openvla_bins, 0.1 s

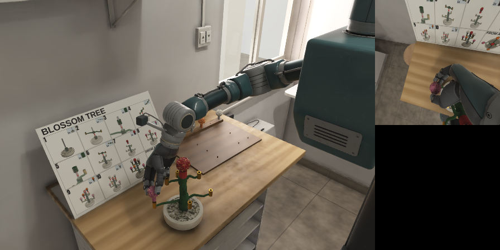R -96 185 811, -3 95 -31, -50 25 83, 31, tips 15 24 124, 24 70 126, 6 69 125, -10 40 63, -21 40 57. Camera 703, 1 -87 -50

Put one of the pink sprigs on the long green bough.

129 130 129 128 128 128 41 128 128 128 128 128 128 128 128 128 128 128 128 128 128 128
